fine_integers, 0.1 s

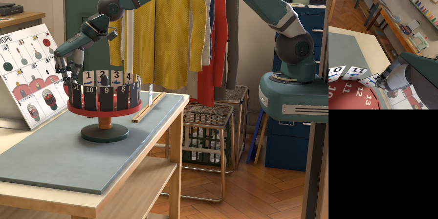R 714 211 176, 5 -1 -100, 95 32 5, 0, tips 16 39 125, 17 52 126, 6 44 68. Camera 363 1689 541, 5 -96 -28, -100 -6 2
71402,21084,17650,18109,25102,356,0,1555,3904,12522,1716,5224,12591,635,4389,6811

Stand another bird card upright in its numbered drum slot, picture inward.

71336,21472,17387,18172,25191,224,0,1666,4470,12374,1729,4739,12399,632,4389,6845
